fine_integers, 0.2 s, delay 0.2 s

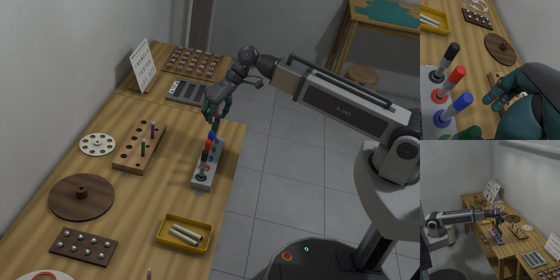R 614 -178 185, 0 0 -100, 81 59 0, 42, tips 15 19 122, 24 76 123, 6 76 123, -9 31 79, -18 32 70. Camera 711 992 1021, -6 -78 -62, -99 -3 13
61397,-17789,18489,-14198,-28024,-37,4203,1480,1866,12210,2377,7575,12282,614,7562,12287,-855,3129,7868,-1803,3249,7030

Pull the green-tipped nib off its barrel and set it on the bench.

60932,-18747,18251,-14194,-28014,23,4267,1482,1795,12215,2375,7639,12282,611,7582,12284,-867,3146,7740,-1773,3224,7006
